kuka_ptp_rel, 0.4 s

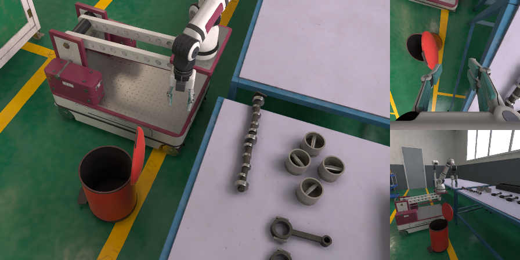R joints 39 27 -57 101 27 61 -27, 443 -494 800, 1 -7 -100, 98 22 -1, 57. Torso joints 124. Camera 698 -1299 1807, -13 57 -81, 94 34 9

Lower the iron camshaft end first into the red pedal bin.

PTP_REL {A1 -19.00, A2 -5.50, A3 -3.84, A4 8.46, A5 -2.41, A6 -6.03, A7 15.70}
GRIP(62.0)
